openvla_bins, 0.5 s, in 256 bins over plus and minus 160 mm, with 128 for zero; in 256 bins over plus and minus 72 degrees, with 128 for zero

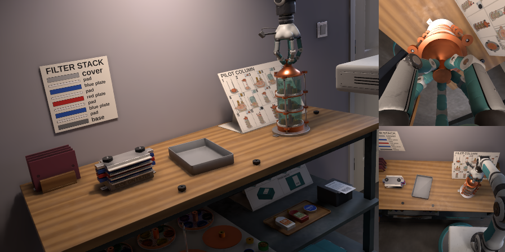R 407 -270 1480, 12 95 28, 89 -23 39, 25, tips 0 -20 145, 20 -6 146, 12 17 146, -12 16 146, -19 -6 146. Base. Camera 515, -12 -95 -28

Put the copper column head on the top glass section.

129 139 131 128 128 128 16 128 128 128 128 128 128 128 128 128 128 128 128 128 128 128 128 128 128
